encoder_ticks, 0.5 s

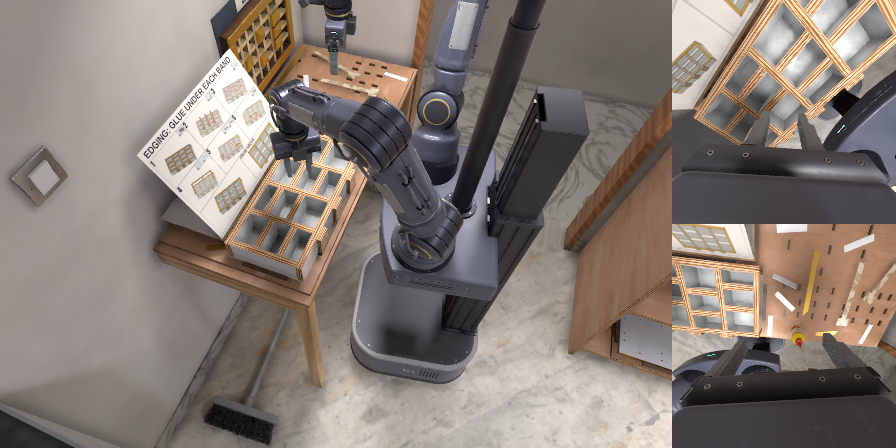R joints 11 -3 17 101 -19 85 8, 352 -273 1131, 0 0 -100, 0 -100 0, 110. L joints -23 25 11 102 -23 67 -18, 395 52 1024, 0 1 -100, -89 -45 0, 40. Torso joints 515. Base. Camera 151 770 1879, 12 -55 -83, -98 -19 -2
2179,2015,2241,3192,1830,3010,2136,110,1785,2333,2168,3211,1781,2806,1844,40,515,0,0,2048

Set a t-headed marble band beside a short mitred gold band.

2179,2015,2241,3192,1830,3010,2136,110,1832,2364,2206,3233,1745,2760,1623,40,515,0,0,2048
